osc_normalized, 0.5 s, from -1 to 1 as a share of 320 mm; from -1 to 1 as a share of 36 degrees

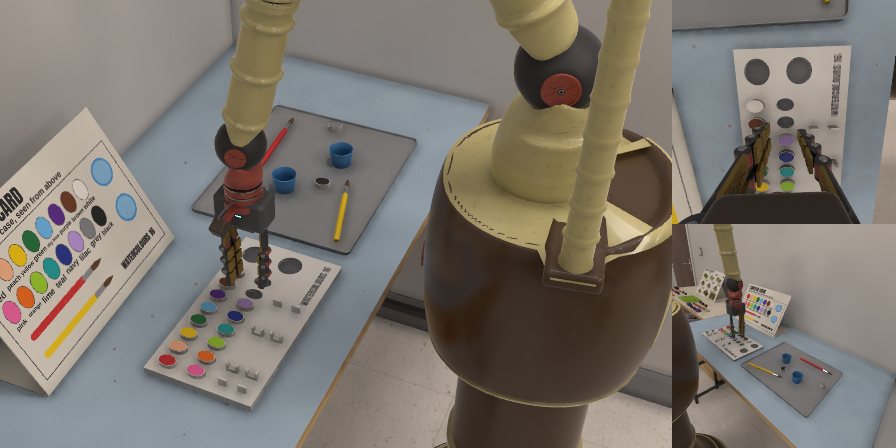R 502 42 73, 1 0 -100, -99 17 -1, 42. Base. Camera 63 1256 1284, 17 -74 -65, -97 -23 1

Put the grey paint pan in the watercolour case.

[-0.017, -0.425, 0.033, 0.004, -0.002, 0.093, 0.36, 0.000, 0.000, 0.000]
